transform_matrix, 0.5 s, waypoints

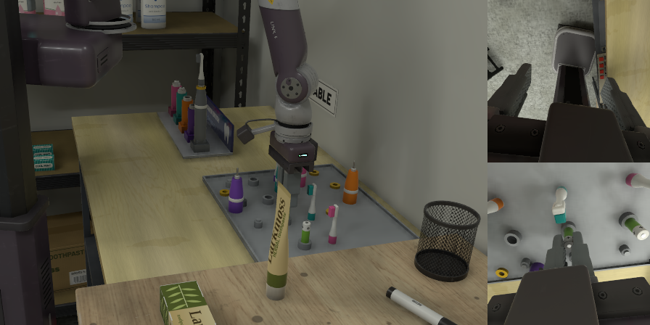R -54 -561 59, 0 0 -100, -92 -39 0, 12. L 333 103 327, 0 0 -100, 0 -100 0, 94. Base. Camera -1050 -503 549, 92 3 -39, 5 -100 5
right matrix: 0.390 -0.921 0.004 -0.054 -0.921 -0.390 -0.002 -0.561 0.004 -0.002 -1.000 0.059; gripper: 0.012
left matrix: 1.000 0.000 -0.001 0.333 0.000 -1.000 0.001 0.103 -0.001 -0.001 -1.000 0.327; gripper: 0.094
base: 0.000 0.000 0.000

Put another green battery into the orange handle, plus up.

right matrix: 0.390 -0.921 0.003 -0.033 -0.921 -0.390 -0.005 -0.543 0.005 -0.001 -1.000 0.113; gripper: 0.000
